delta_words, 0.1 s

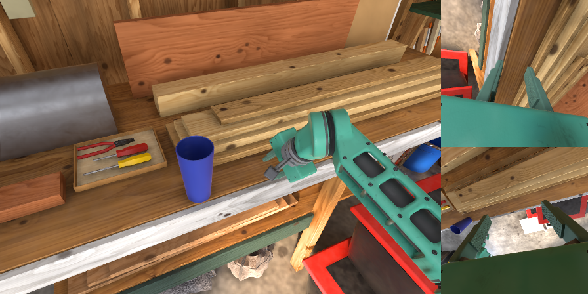R 436 95 780, -14 99 7, 94 11 34, 104. L 136 491 463, -25 86 45, -40 -51 76, 42. Camera 1649, 0 67 74, 100 0 0

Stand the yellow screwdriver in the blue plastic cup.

R right 0 L left 22 up 10 away 18 tipnear 6 cw 11 tipleft 7
